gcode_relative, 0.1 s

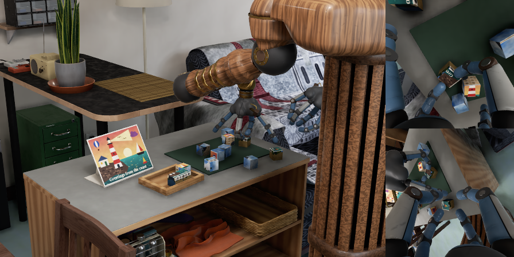R 536 -220 131, 39 51 -77, -81 -21 -54, 50, tips 0 -35 178, 35 0 179, 0 35 178, -34 0 178. L 678 -63 45, 0 0 -100, -57 82 0, 33, tips 0 26 162, 137 0 165, 0 -27 162, -138 0 164. Base. Camera -1192 1175 857, 84 -44 -33, -47 -88 0

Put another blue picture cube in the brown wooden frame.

T1 G91 G1 X0.4 Y0.7 Z-1.1 A0.1 B0.2 C-0.4 S49.2
T2 G91 G1 X-5.0 Y9.7 Z14.6 A0.1 B0.0 C1.3 S18.5
T2 M100 (thumb) 0.0 -1.0 0.1
T2 M100 (index) -2.3 0.0 1.1
T2 M100 (middle) 0.0 1.0 0.0
T2 M100 (ring) 2.4 0.0 2.0
